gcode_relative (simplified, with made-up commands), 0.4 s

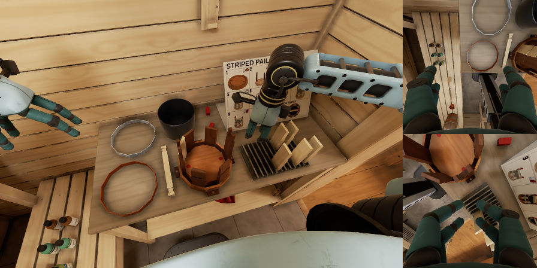R 375 -258 1042, 1 1 -100, 81 -59 0, 21, tips 19 -19 131, 19 19 131, -19 19 131, -19 -19 131. L 434 264 1153, 0 0 -100, 0 -100 0, 112, tips 19 66 131, 19 -66 131, -19 -66 131, -19 66 131. Base. Head -15 54. Camera 124 -19 1460, 56 -15 -81, -26 -96 0

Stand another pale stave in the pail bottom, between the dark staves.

T1 G91 G1 X-29.3 Y-83.9 Z-34.6 A0.1 B-0.1 C-36.4 S21.4
T2 G91 G1 X-0.2 Y-0.6 Z0.2
